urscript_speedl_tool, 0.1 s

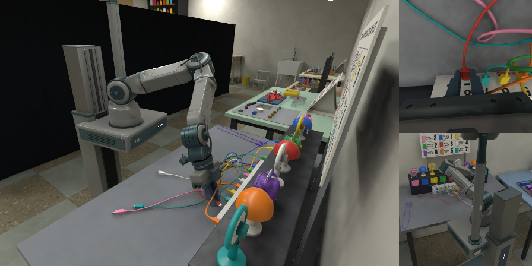R 71 480 518, 33 91 -24, 56 2 83, 17. Camera 526, 2 42 91, 100 -4 0

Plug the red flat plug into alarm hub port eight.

speedl(in_tool([0.000, 0.000, 0.000, 0.00, 0.00, 0.00]), a=5)
rq_move(255)
